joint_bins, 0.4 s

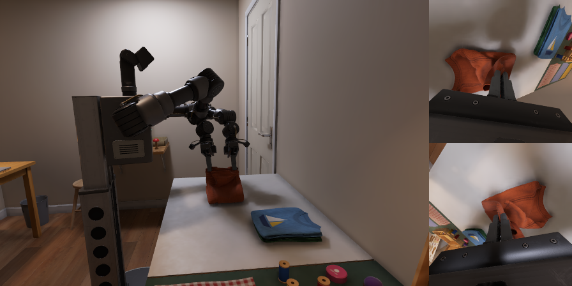R joints 115 -19 -123 104 -69 26 -135, 400 -44 129, 0 -43 -90, 37 84 -40, 4. L joints 90 11 -97 87 -53 13 -21, 521 -63 129, -9 -53 -84, -16 -83 54, 4. Torso joints 718. Base. Camera 148 -1148 468, 24 95 -18, 97 -25 -2

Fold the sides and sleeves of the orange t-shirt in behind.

114 116 119 109 130 124 124 8 117 135 123 126 136 125 115 6 128 128 128 128
